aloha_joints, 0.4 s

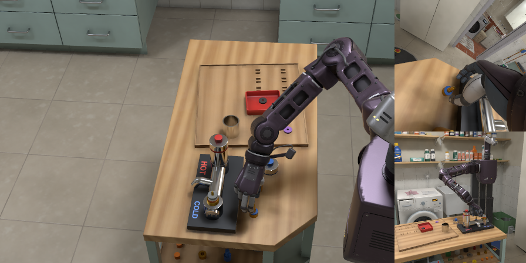R joints 78 66 -116 110 109 -31 -61, 373 -186 56, 0 0 -100, 12 99 0, 40, tips 13 13 105, 20 66 106, 5 65 105, -8 34 55, -18 33 49. Torso joints 763. Base. Camera 118 745 1319, 27 -64 -72, -94 -34 -6
[1.369, 1.145, -2.029, 1.915, 1.903, -0.536, -1.061, 0.50, 0.013, 0.013, 0.105, 0.020, 0.066, 0.106, 0.005, 0.065, 0.105, -0.008, 0.034, 0.055, -0.018, 0.033, 0.049, 0.763, 0.000, 0.000, 0.000]

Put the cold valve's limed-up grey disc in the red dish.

[1.565, 1.180, -2.062, 2.019, 1.795, -0.574, -0.722, 0.50, 0.013, 0.012, 0.105, 0.020, 0.066, 0.105, 0.005, 0.066, 0.105, -0.008, 0.034, 0.055, -0.018, 0.033, 0.050, 0.763, 0.000, 0.000, 0.000]
